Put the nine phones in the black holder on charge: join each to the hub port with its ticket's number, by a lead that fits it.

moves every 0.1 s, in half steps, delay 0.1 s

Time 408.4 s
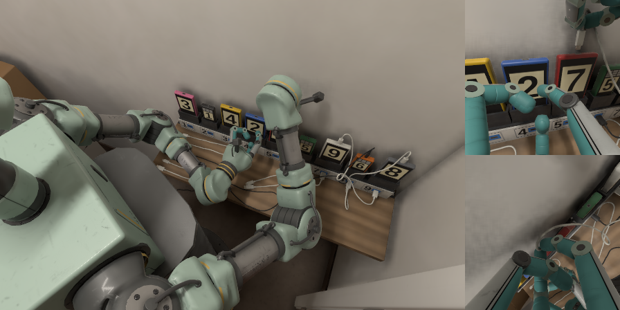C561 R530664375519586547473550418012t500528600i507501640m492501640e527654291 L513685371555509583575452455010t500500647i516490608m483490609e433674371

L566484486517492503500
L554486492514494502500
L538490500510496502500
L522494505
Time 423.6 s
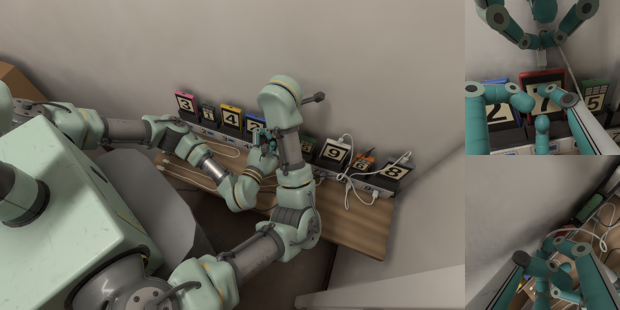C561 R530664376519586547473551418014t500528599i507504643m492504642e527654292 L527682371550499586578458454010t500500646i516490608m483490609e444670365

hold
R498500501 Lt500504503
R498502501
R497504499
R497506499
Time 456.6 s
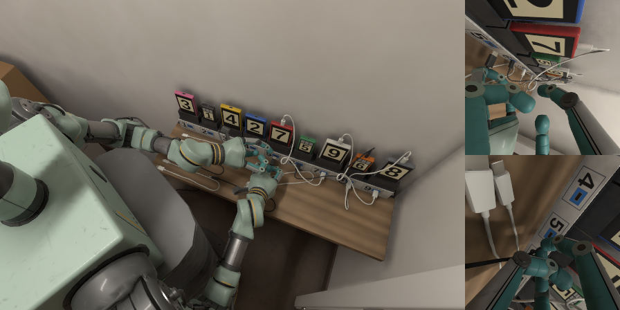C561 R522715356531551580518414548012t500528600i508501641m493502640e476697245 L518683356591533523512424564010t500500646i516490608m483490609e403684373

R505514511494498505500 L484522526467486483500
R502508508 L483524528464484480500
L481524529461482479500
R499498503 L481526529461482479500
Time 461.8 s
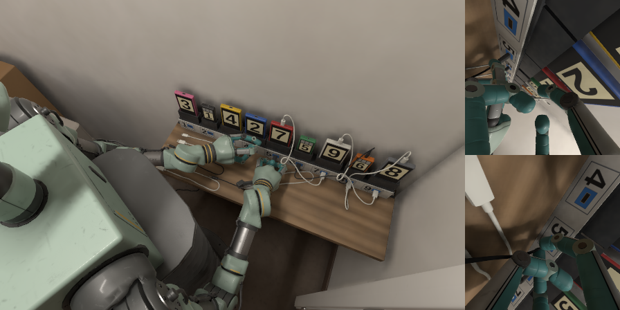C561 R524717362528555579520416551017t500528600i511500639m489500638e480696252 L510695369592521532474473593010t500500646i516490608m483490609e386692357

Rt500500501i510508505m489509506
Rt500500498i510510506m490510506
Ri504507504m496506504
Ri499503502m501502502
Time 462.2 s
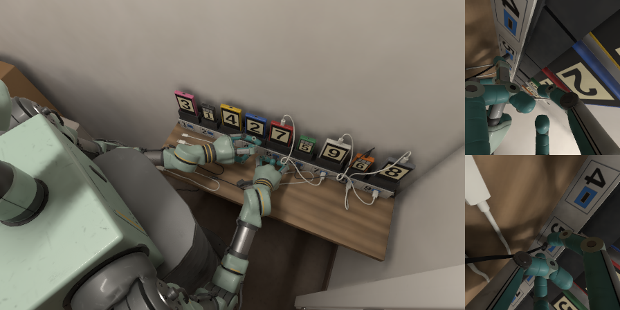C561 R525717362528555579520416551033t500528600i521508644m479509643e480696252 L510695369592521532474473593010t500500646i516490608m483490609e386692357

Ri497501502m503500502
Rm503500502
Rt500500501
Ri499500501m501500501
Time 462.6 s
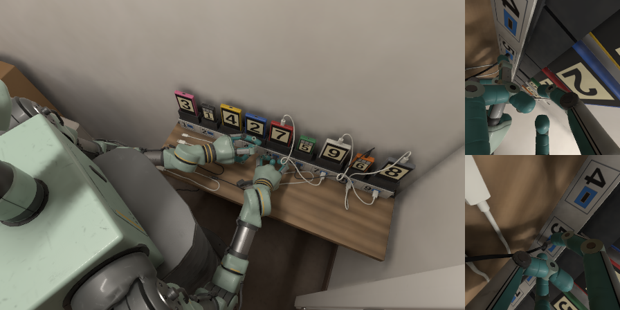C561 R525717362528555579520416551031t500528599i519510646m482510646e480696252 L510695369592521532474473593010t500500646i516490608m483490609e386692357

Rt500500502
Rt500500502
Rt500500502 L496498497502502499500
L492500497505506502500
L482504495512512506500
L472506493520518508500
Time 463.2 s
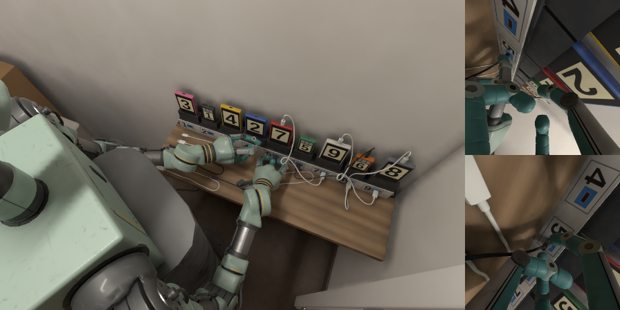C561 R525717362528555579520416551031t500528602i519511647m482510646e480696252 L510695369593520531476471593010t500500646i516490608m483490609e385691359

L462510490526524512500
L456512488529528515500
R499496498 L452514488532532516500
R498492496 L452514488533534517500
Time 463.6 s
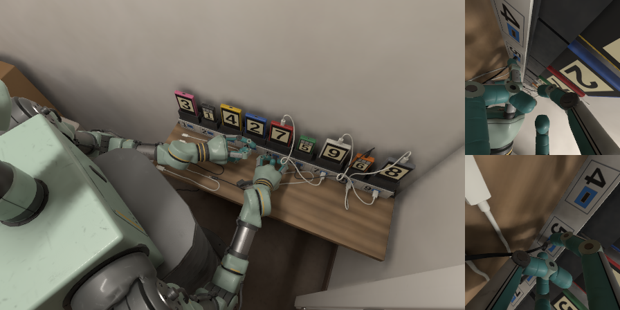C561 R525717362528555579520416551031t500528602i519511647m482510646e480696252 L504697367595523522490457590010t500500646i516490608m483490609e378686370

R497482493500498500500 L452514488533534517500
R494470487 L451514486533534517500
R486462485500494500500 L451514486533534517500
R474458484497488499500 L451514486535534517500
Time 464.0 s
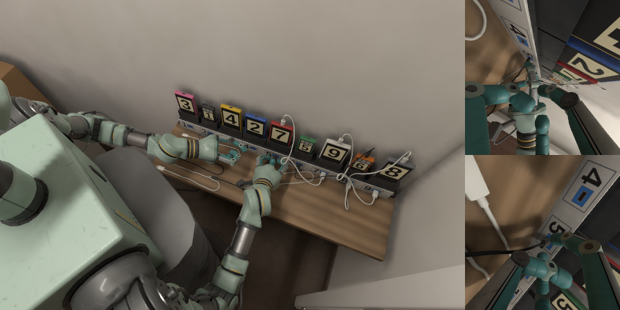C561 R524715361527555579519416551031t500528602i519511647m482510646e481696251 L496700365595530508511442580010t500500646i516490608m483490609e373676382

R462462490495478498500 L451512486535532517500
R450470498494466496500 L451514486535532517500
R442478504493458495500 L451514486533532517500
R437484508491452495500e563484496 L453514485533534517500
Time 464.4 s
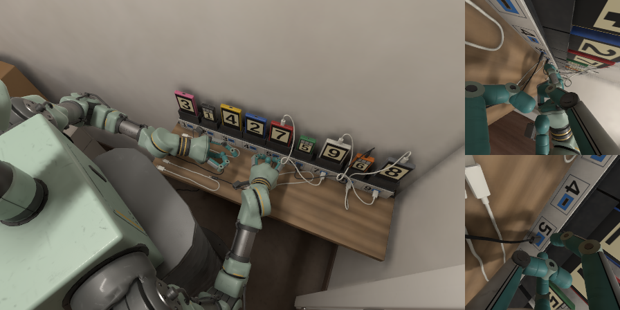C561 R517709360518557580511418556031t500528602i519511647m482510646e487695249 L488703363593538498530429564010t500500646i516490608m483490609e370666392

R434486510491450495500e564482504 L453514485533534517500
R434486510491448495500e566478513 L453512485533534517500
R434486510491448495500 L453512485533534517500
R434486510491448495500 L451512486534534519500
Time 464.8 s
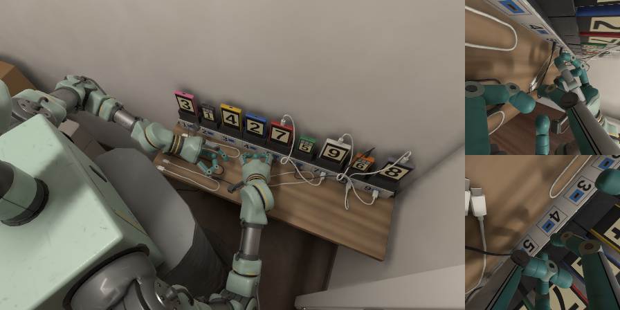C561 R506707362498560580493420560031t500528602i519511647m482510646e496692250 L481706361587548489548423543010t500500646i516490608m483490609e370657400

R434486510491450495500 L453514485536534518500
R435488509491450495500 L453514485535534517500
R441490506491450495500 L453514485535534517500
R448496498491448495500 L453514485533532517500
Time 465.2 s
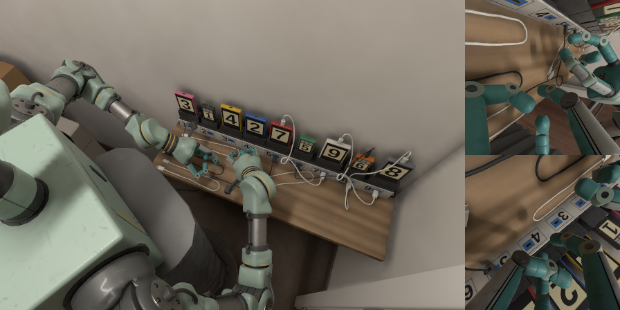C561 R495706364478565573474424560031t500528602i519511647m482510646e505687255 L473709358579559483561423518010t500500646i516490608m483490609e372648405

R459502489491448495500e546470531 L454512482533532517500
R470510479491450495500 L456512483530530517500
R478514473491450495500 L462510485528528516500
R481516469491450495500 L471508490521522512500
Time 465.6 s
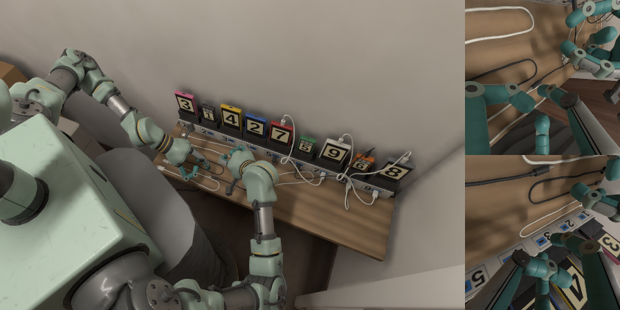C561 R488707362461569561455428553031t500528602i519511647m482510646e512683259 L465711356570569482569428493010t500500646i516490608m483490609e375643409

R483516470491450495500 L482504491515514508500
R483516468491450495500 L490500494
R483518468491450495500
R483516468491448495500
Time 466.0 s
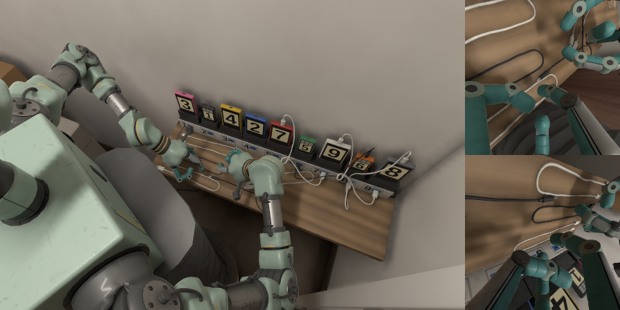C561 R485710357448573544440432542031t500528602i519511647m482510646e518678262 L462712355566573482571432481010t500500646i516490608m483490609e377642409

R482516471491450495500
R482516471491452495500
R483514475491460495500e505484538
R488510479494468496500
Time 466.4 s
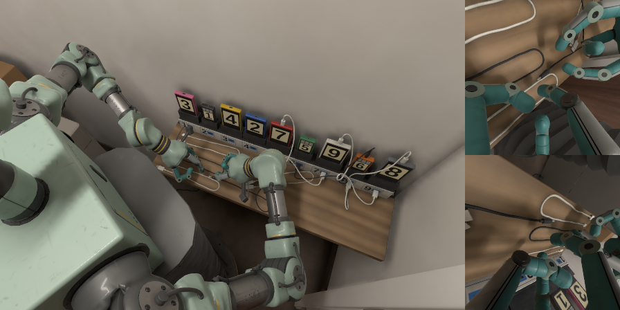C561 R482714352440576525429435527031t500528602i519511647m482510646e521674268 L462712355566573482571432481010t500500646i516490608m483490609e377642410

R491504486496480497500
hold
hold
R501498497500498500500
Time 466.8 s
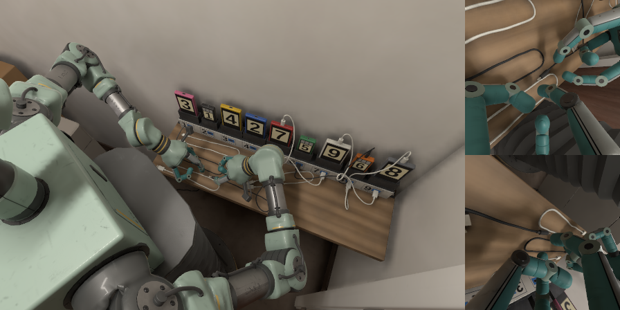C561 R480715350439578516425437520031t500528602i519511647m482510646e521674270 L462712355566573482571432481010t500500646i516490608m483490609e377642410

R501498497
hold
hold
hold
hold
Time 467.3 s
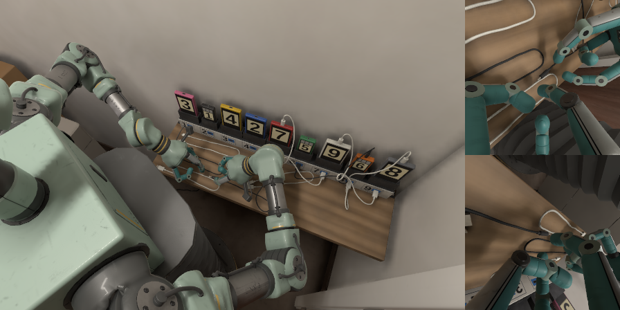C561 R480715350439578516425437520031t500528602i519511647m482510646e521673271 L462712355566573482571432481010t500500646i516490608m483490609e377642409

L500498496
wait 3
R503502496 L503502496
R506506495500502500500 L506506495500502500500
R514514491 L514514493
R519518489500504500500 L521520492500504500500
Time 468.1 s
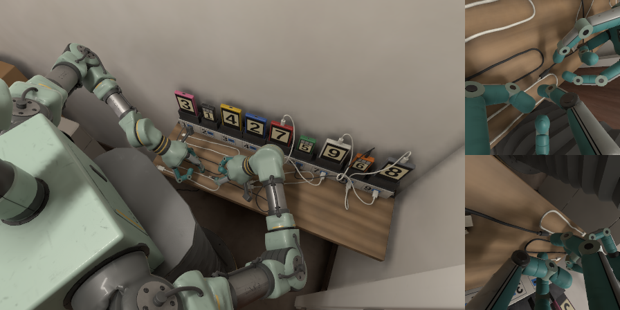C561 R481716350439578516425437520031t500528602i519511647m482510646e520674270 L463713354566573482571432481010t500500646i516490608m483490609e378643409

R519522489500504500500 L522524491
R515524490 L522526491
R510520493 L514522493500502500500
R503514496502502499500 L507518497
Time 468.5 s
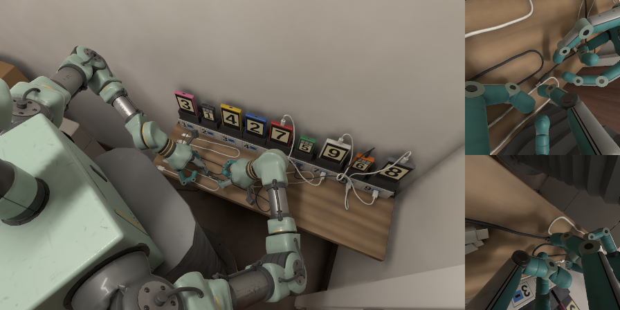C561 R484720349439577517426437521031t500528602i519511647m482510646e520675268 L466717354565573481571432480010t500500646i516490608m483490609e382645409

R495508498 L501514497
R487504502 L496512500
R483500502 L495508498
R479498503 L495506498
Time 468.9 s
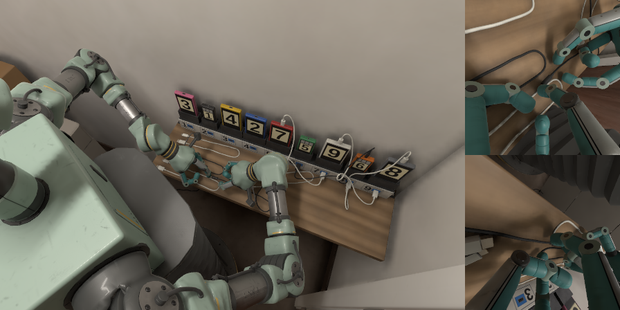C561 R483721349439578518425437522031t500528602i519511647m482510646e519676268 L467720353565573480570432480010t500500646i516490608m483490609e382647408

R479498503 L496504500
R481498502
R486498502
R489498501 Lt500499500
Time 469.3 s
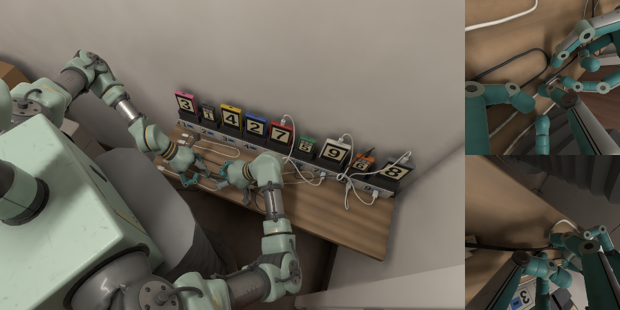C561 R480721350440578518426437522031t500528602i519511647m482510646e518676269 L466721354565573480570432480010t500500647i516490608m483490609e381647408

hold
hold
hold
hold
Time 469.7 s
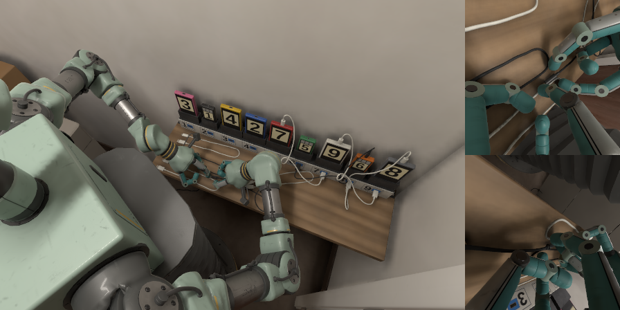C561 R479721350440578518425437522031t500528602i519511647m482510646e517677269 L466721354565573480570432480010t500500647i516490608m483490609e381647408

R499496498
hold
Ri494497501m506497501
Ri488493494m512493494
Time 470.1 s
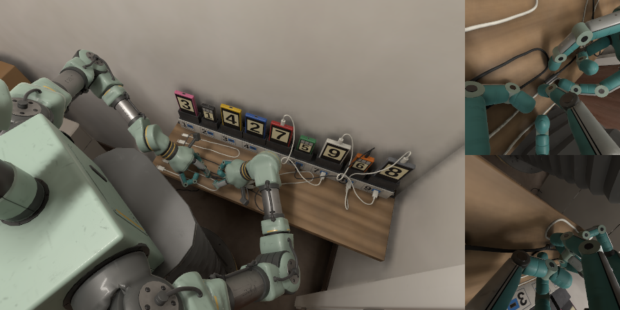C561 R479721350440578518425437522031t500528602i518510647m482510646e517677269 L466721354565573480570432480010t500500647i516490608m483490609e381647408

Ri488493494m512493494
Ri488493493m512493493 Lt500498500
Ri489494492m511494492
Ri488494492m512494492 Lt500498499
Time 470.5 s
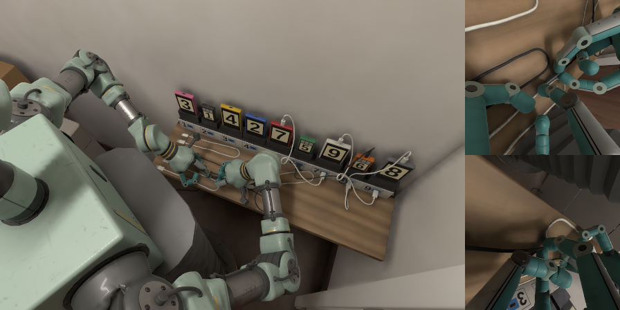C561 R479721350439578518426437522014t500528602i508503642m492503642e517677269 L466721354565573480570432480010t500500647i516490608m483490609e381647408

hold
Rt500500497i489498494m510498494
Ri489500495
Ri490500495m510500495
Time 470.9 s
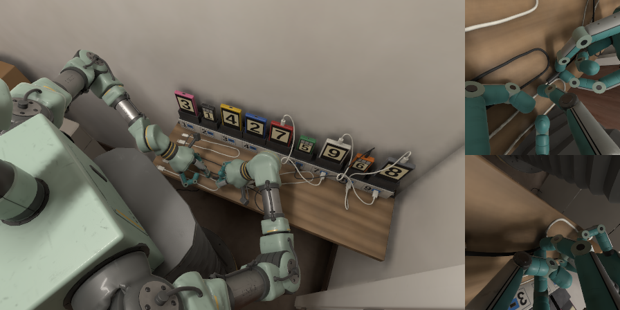C561 R479721350439578518426437522013t500528600i508500641m493500641e517677269 L466721354565573480570432480010t500500647i516490608m483490609e381647408

Lt500499499
hold
hold
L496496497
L493492499
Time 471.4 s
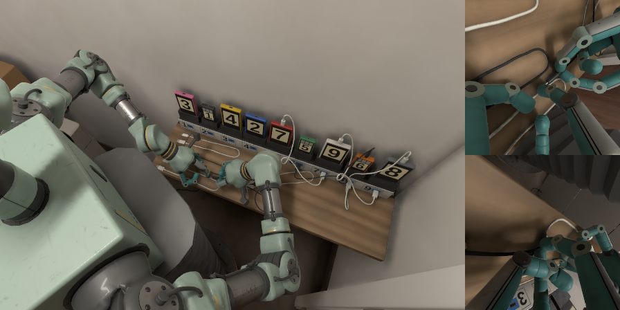C561 R479721350439578518425437522013t500528599i508501641m493501641e517677269 L466721354565573480570432480010t500500647i516490608m483490609e381647408

L487482500
R499496498 L479470503
R499490498 L470456506t500501500
R499484498 L462446509t500501501
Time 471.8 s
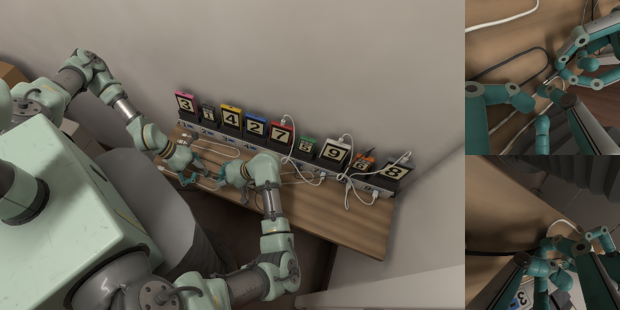C561 R479721350439578518426437522013t500528599i508501641m493501641e517676269 L464718354565573480570432480011t500499646i516490608m483490609e378644409

R500476496 L464448508
R500470496 L470456506
R500468496 L481472502
R499468498
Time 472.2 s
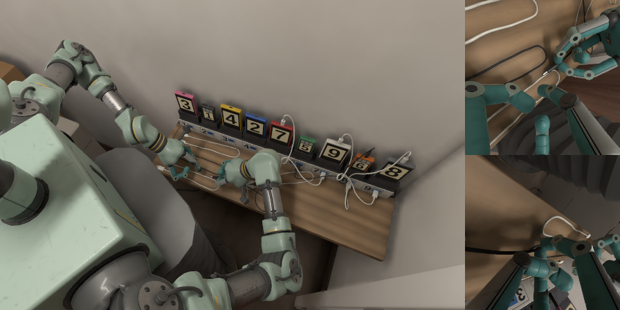C561 R479718350440578518425437522013t500528599i508501641m493501641e519675269 L458711356565573480570432480010t500500647i516490608m483490609e372638410

R499474498
R499482498
R501488497
R501494497
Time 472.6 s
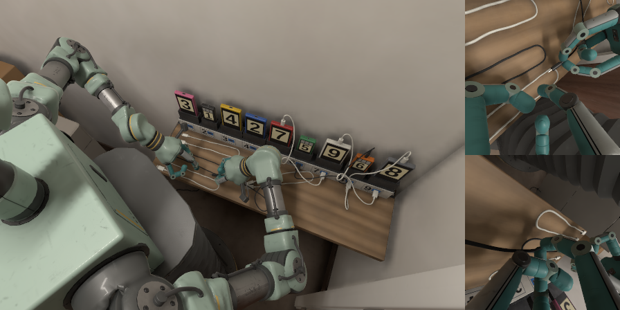C561 R479714350440578518425437522013t500528599i508501641m493501641e521674269 L458710356565573480570432480010t500500647i516490608m483490609e372637410

hold
hold
R500484500
R503468501
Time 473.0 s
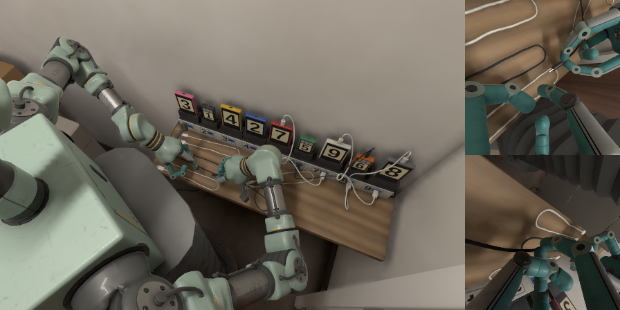C561 R479714350440578518425437522013t500528599i508501641m493501641e521673270 L458710356565573480570432480010t500500647i516490608m483490609e372637410

R509444500502496495500e521476516
R518430500504490489500
R528426498507482483500
R537432493509474478500
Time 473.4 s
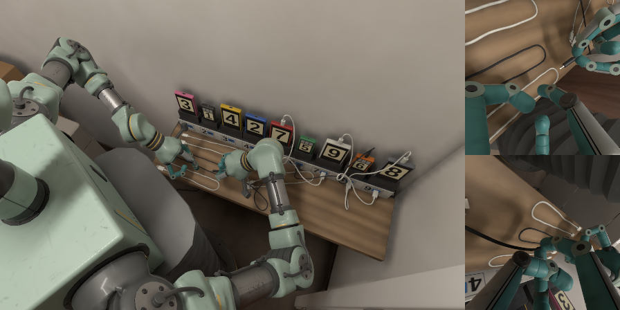C561 R482704351442580517422440517013t500528599i508501641m493501641e525668272 L458710356565573480570432480010t500500647i516490608m483490609e372637410

R546440489511470472500
R549446487514466469500
R551446486516466468500
R553448486516464468500
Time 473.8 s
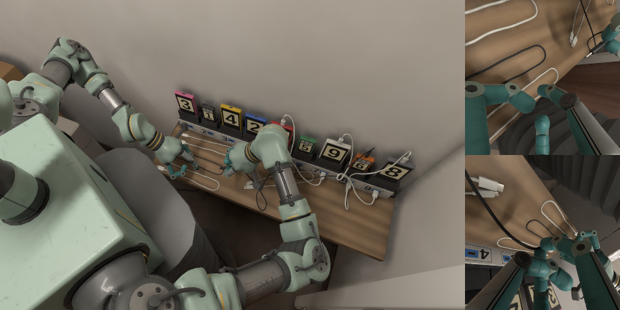C561 R490696349453587514412453499013t500528599i508501641m493501641e532660274 L458710356565573480570432480010t500500647i516490608m483490609e372637410

R553448486514464469500
R553450486513464467500 L501498497502500499500
R553450486513466467500 L513494494503498496500
R551450486515466466500 L529486491508496494500
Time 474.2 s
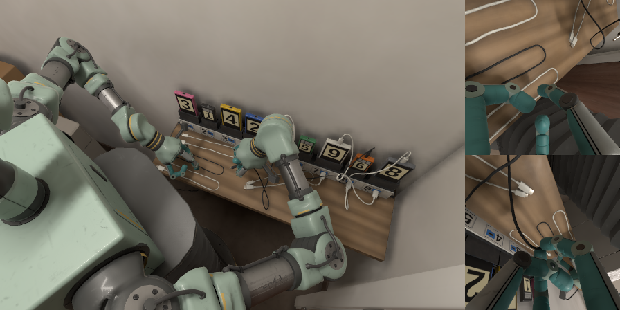C561 R499688347467594513407471477013t500528599i508501641m493501641e538651275 L458710356566573481570432479010t500500647i516490608m483490609e372638410

R553452486515464466500e521464497 L557476484514494489500
R555454489516464468500 L583466478521492483500
R557456495516464468500 L605458474525490479500
R561460502513466467500 L619452471529488477500
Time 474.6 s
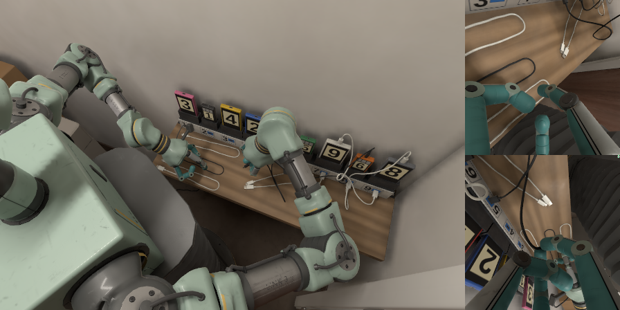C561 R508681346482597516410490457013t500528599i508501641m493501641e541645274 L469706354572569490566429475010t500500647i516490608m483490609e382645409

R562464510515466466500 L626448470531486476500
R565466515515466466500 L627448470531486476500
R566468517515466466500 L625448469531486476500
R567468519515466466500 L627448470531486476500
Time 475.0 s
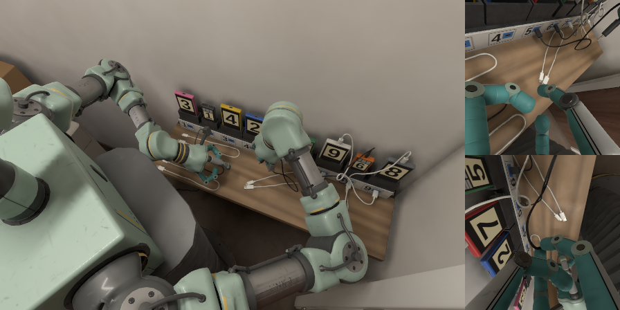C561 R519676348496597522420510441013t500528599i508501641m493501641e543642273 L490698350580560507558425467010t500500647i516490608m483490609e403656403

R567470519515464466500e495512498 L627448468533486475500
R565470520515464466500e492520497 L627448470533486475500
R565470520515464466500e489524496 L626450470532488474500
R565470520516466468500e489526496 L624450471530488474500
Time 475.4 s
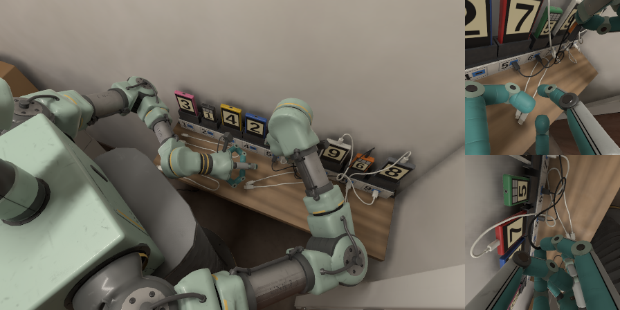C561 R530671352509595531437529428013t500528599i508501641m493501641e542644273 L512690346586546522551425458010t500500647i516490608m483490609e423662391

R568472521516466468500 L620450473529488477500
R566474521514468469500 L611454473527488478500
R561484526512470470500 L589462477523490482500
R553492532510476475500 L564472485516494488500
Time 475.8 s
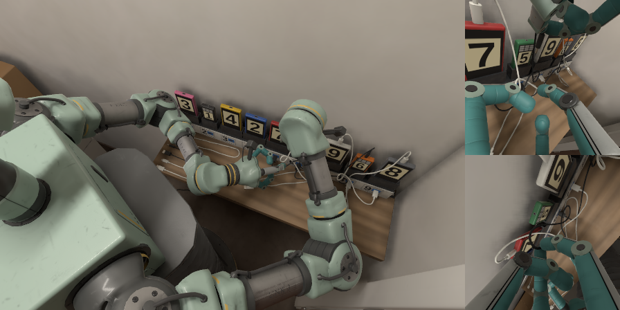C561 R542667356518590540457544421013t500528599i508501641m493501641e541648272 L530682342589531534545426450010t500500647i516490608m483490609e438663380

R538504533507484483500 L534482492509496491500
R526510530504490489500
R512508521
hold
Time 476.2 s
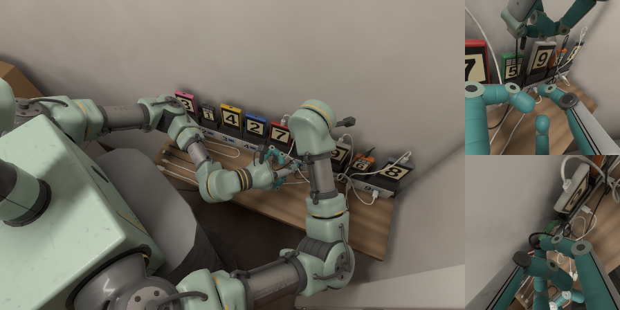C561 R548669361522587544467549419013t500528599i508501641m493501641e539651274 L535680341589526537543426448010t500500647i516490608m483490609e442663377

hold
R497498499502500499500
R497498499
hold
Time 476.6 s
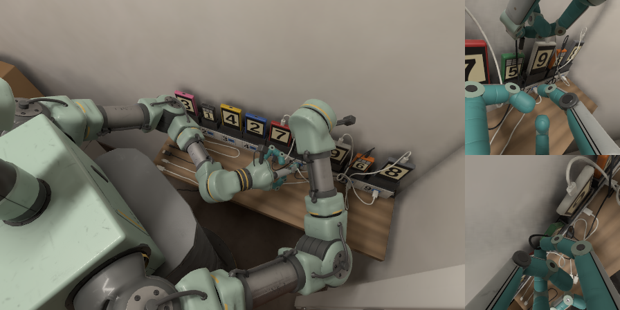C561 R548669362522587545468550420012t500528599i508501641m493501641e538651274 L535680341589526536543426448010t500500647i516490608m483490609e442663377

L497498499
hold
R496496500
R495494503 L496498500
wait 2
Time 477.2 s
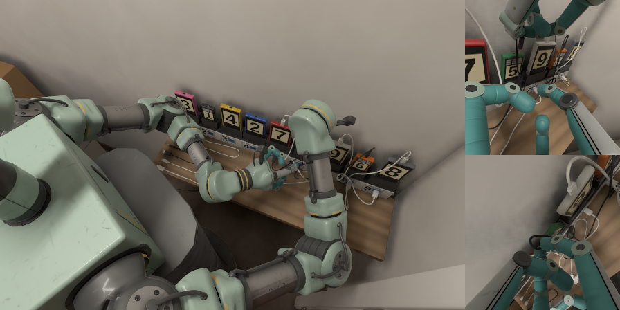C561 R548669362522587545468550420013t500528599i508501641m493501641e538651274 L535680341589526536543426448010t500500647i516490608m483490609e442663377

R496496500
hold
hold
R498498505 L487496506498498501500
R502500513e488508517 L472494511496498502500
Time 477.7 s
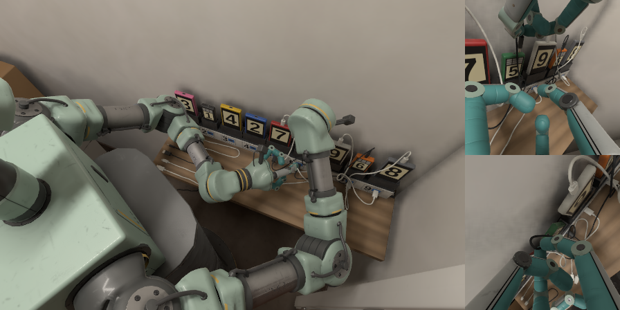C561 R548669362522587545468550420012t500528599i508501641m493501641e538651274 L535680342589526537543426448010t500500647i516490608m483490609e442663377

R502504519e485510520 L449494523493494503500
R503508521501500497500e485510520 L430492534491492504500
R502508514 L420498545487488506500
R500508509 L421504553484486508500
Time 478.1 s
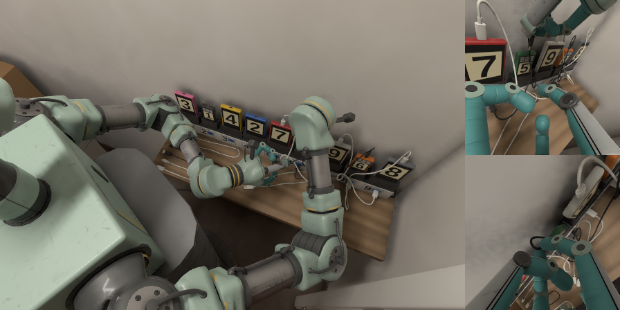C561 R549670365522586545468550420013t500528599i508501641m493501641e536652277 L525680346587530538547425453010t500500647i516490608m483490609e434666381

L445520560484484508500
L476538565482484509500
L505552566484486508500
L524556564486486507500
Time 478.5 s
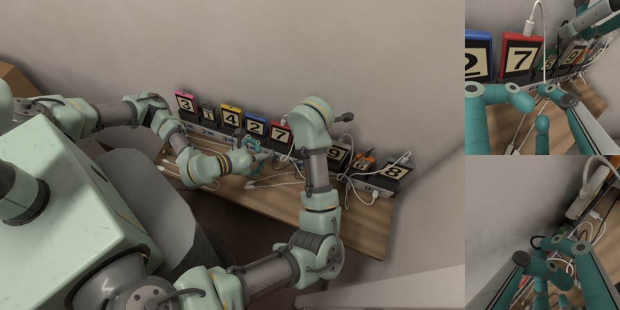C561 R549671366523586545468551420013t500528599i508501641m493501641e536653277 L519685356582538542554424465010t500500647i516490608m483490609e426667385

L528548553488490503500
L523534538490492503500
L512518521
L504506509
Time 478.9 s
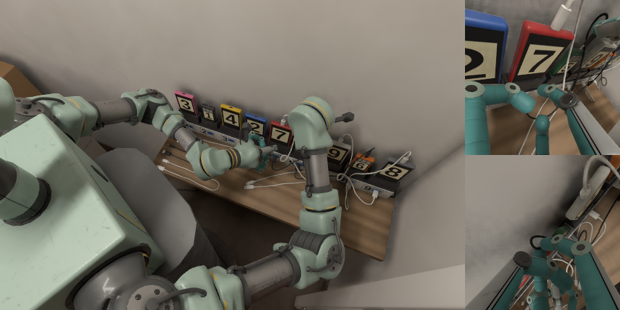C561 R549671366523586545468551420013t500528599i508501641m493501641e536653277 L523692364579542544557423472010t500500647i516490608m483490609e426665387

hold
hold
hold
hold
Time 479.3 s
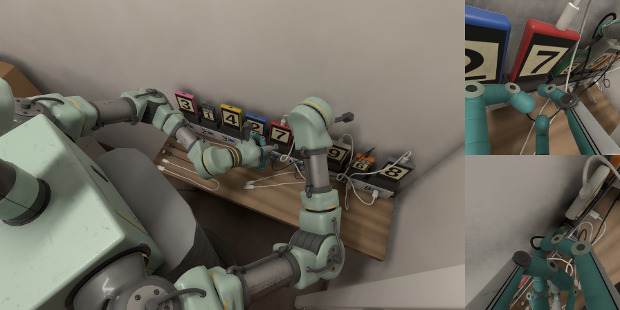C561 R549671366523586545468551420013t500528599i508501641m493501641e536653277 L524693364579543544557423473010t500500647i516490608m483490609e426665387

hold
R498496496
hold
hold
hold
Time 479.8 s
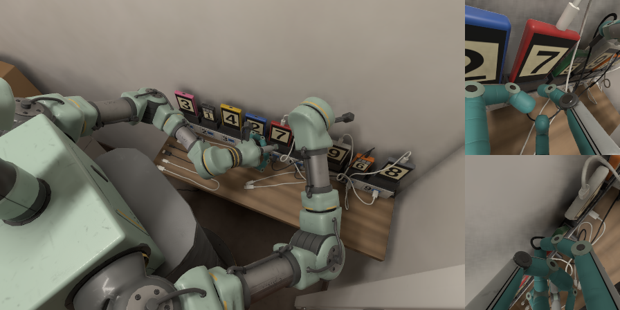C561 R549671365523586546468551420013t500528599i508501641m493501641e536653277 L524693364579543544557423472010t500500647i516490608m483490609e426665387

R497500499
R497502499
hold
hold
hold
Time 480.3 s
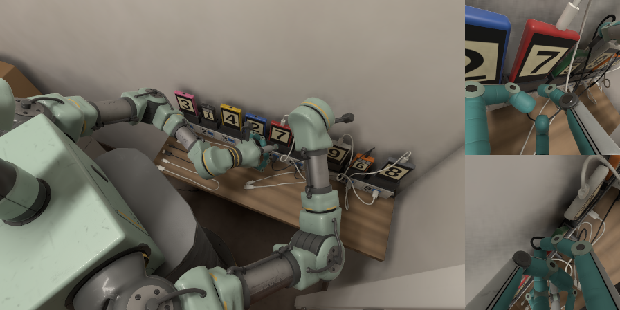C561 R549671365523586545468551420013t500528599i508501641m493501641e536653276 L524693364579543544557423472010t500500647i516490608m483490609e426665387

hold
R497498499
hold
R497502499
R499504498
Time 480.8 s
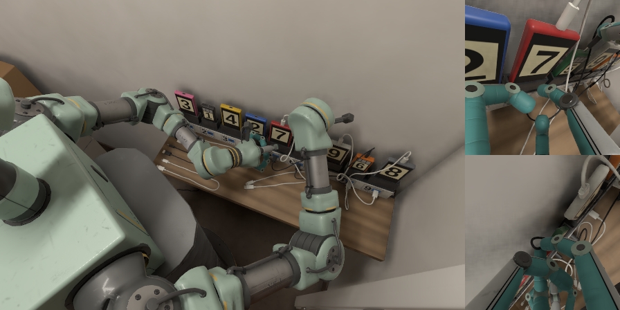C561 R549672366523586545468551420013t500528599i508501641m493501641e536653276 L524693364579543544557423472010t500500647i516490608m483490609e426665387

R499506498
R499508498
R499510498
R496512497
